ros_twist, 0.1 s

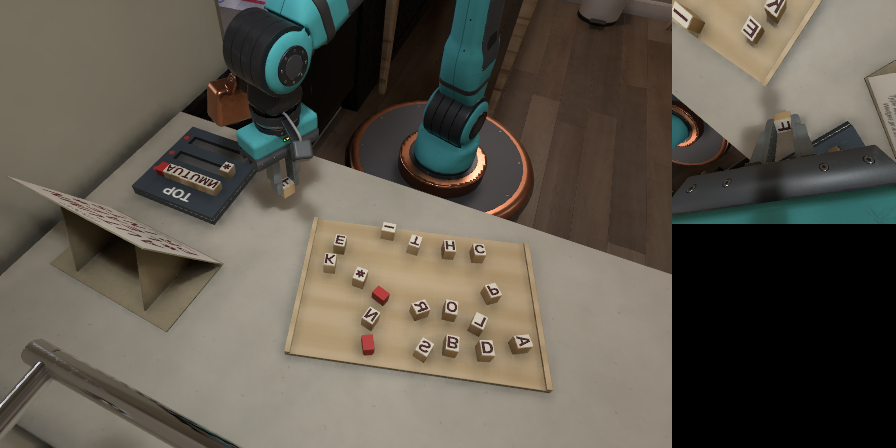R 582 -335 859, 0 2 -100, 76 -65 -1, 21. Camera 1045 -190 1363, -61 -8 -79, -15 99 2

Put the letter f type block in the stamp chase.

twist: {linear: {x: -0.110, y: -0.251, z: -0.001}, angular: {x: -0.02, y: 0.08, z: 0.74}}
gripper: {position: 0.000}
